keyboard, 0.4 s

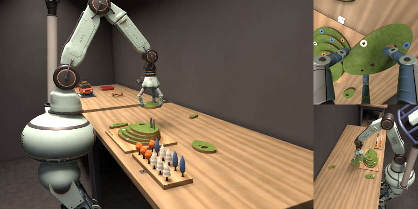R -37 278 1469, 0 100 1, 94 -1 34, 88, tips 0 -52 146, 45 26 147, -45 27 147. Base. Camera 397, -1 19 98, 100 4 0

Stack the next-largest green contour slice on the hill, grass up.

> a7 s104 q13 x15
